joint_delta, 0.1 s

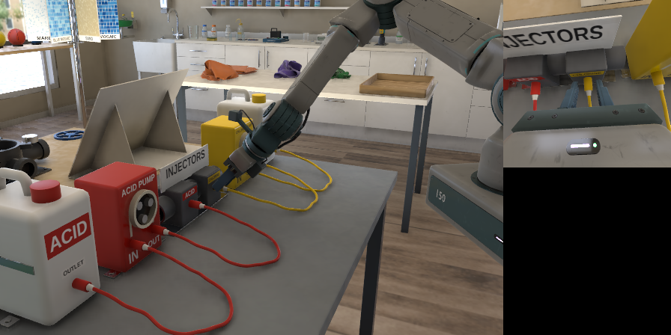R joints 70 62 49 112 43 -39 108, 578 -323 65, 56 -36 -75, -55 -84 0, 34. Torso joints 588. Base. Camera 662 726 472, -14 -93 -33, -99 15 0

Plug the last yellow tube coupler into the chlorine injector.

R531461526569488477529500 B500500500
